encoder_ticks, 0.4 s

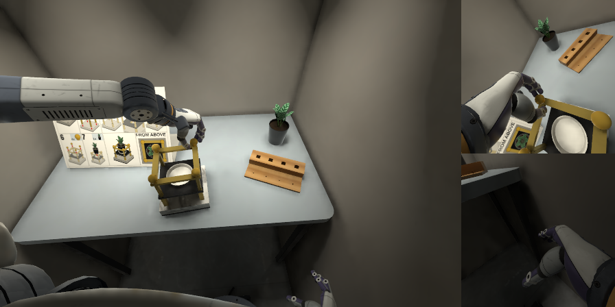R joints -50 2 0 108 -52 -3 114, 258 -201 672, 50 50 -70, 71 -71 0, 96, tips 15 -12 123, 21 106 124, 4 106 125, -13 107 122, -28 104 102. L joints 114 61 -122 120 70 -45 43, 518 212 1009, -1 0 -100, -90 43 1, 29, tips 15 -25 124, 24 -69 125, 6 -70 125, -10 -40 66, -22 -39 59. Torso joints 720. Base. Camera 127 16 1429, 65 13 -75, 19 -98 0
1474,2068,2046,3275,1457,2017,3343,96,15,-12,123,21,106,124,4,106,125,-13,107,122,-28,104,102,3347,2738,662,3413,2849,1533,2534,29,15,-25,124,24,-69,125,6,-70,125,-10,-40,66,-22,-39,59,720,0,0,2048

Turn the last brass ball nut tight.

1474,2069,2045,3275,1458,2015,3343,96,15,-12,123,21,106,124,4,106,125,-13,107,122,-28,104,102,3320,2613,699,3452,2700,1201,3161,29,15,-25,124,24,-69,125,6,-69,125,-10,-40,66,-21,-39,59,719,0,0,2048
